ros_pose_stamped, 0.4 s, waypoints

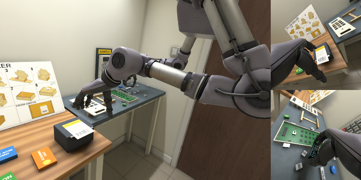R 464 -360 88, 0 0 -100, 61 80 0, 62, tips 15 8 124, 24 85 125, 5 85 125, -12 42 56, -28 39 51. L 260 300 188, 0 0 -100, -100 0 0, 96, tips 15 12 123, 26 -105 124, 5 -106 125, -16 -106 122, -40 -102 103. Base. Camera -43 676 443, 38 -87 -32, -89 -43 13
right_pose: {position: {x: 0.4635, y: -0.3605, z: 0.0883}, orientation: {x: -0.320, y: -0.947, z: 0.000, w: 0.001}}
right_gripper: {position: 0.0618}
right_thumb: {thumb_x: 0.0149, thumb_y: 0.0082, thumb_z: 0.1243}
right_index: {index_x: 0.0240, index_y: 0.0849, index_z: 0.1254}
right_middle: {middle_x: 0.0050, middle_y: 0.0851, middle_z: 0.1251}
right_ring: {ring_x: -0.0117, ring_y: 0.0422, ring_z: 0.0557}
right_little: {little_x: -0.0275, little_y: 0.0392, little_z: 0.0513}
left_pose: {position: {x: 0.2596, y: 0.3000, z: 0.1879}, orientation: {x: 0.707, y: -0.707, z: 0.000, w: 0.000}}
left_gripper: {position: 0.0960}
left_thumb: {thumb_x: 0.0150, thumb_y: 0.0120, thumb_z: 0.1231}
left_index: {index_x: 0.0259, index_y: -0.1054, index_z: 0.1244}
left_middle: {middle_x: 0.0050, middle_y: -0.1062, middle_z: 0.1253}
left_ring: {ring_x: -0.0161, ring_y: -0.1063, ring_z: 0.1217}
left_little: {little_x: -0.0397, little_y: -0.1020, little_z: 0.1032}
base: {forward: 0.0000, left: 0.0000, turn_left: 0.000}

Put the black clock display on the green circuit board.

right_pose: {position: {x: 0.4639, y: -0.3607, z: 0.0885}, orientation: {x: -0.320, y: -0.947, z: 0.000, w: 0.001}}
right_gripper: {position: 0.0471}
right_thumb: {thumb_x: 0.0156, thumb_y: 0.0172, thumb_z: 0.1241}
right_index: {index_x: 0.0240, index_y: 0.0793, index_z: 0.1253}
right_middle: {middle_x: 0.0050, middle_y: 0.0816, middle_z: 0.1253}
right_ring: {ring_x: -0.0115, ring_y: 0.0418, ring_z: 0.0564}
right_little: {little_x: -0.0272, little_y: 0.0389, little_z: 0.0521}
left_pose: {position: {x: 0.2600, y: 0.2999, z: 0.1880}, orientation: {x: 0.707, y: -0.707, z: 0.000, w: 0.000}}
base: {forward: 0.0520, left: -0.0086, turn_left: 0.000}
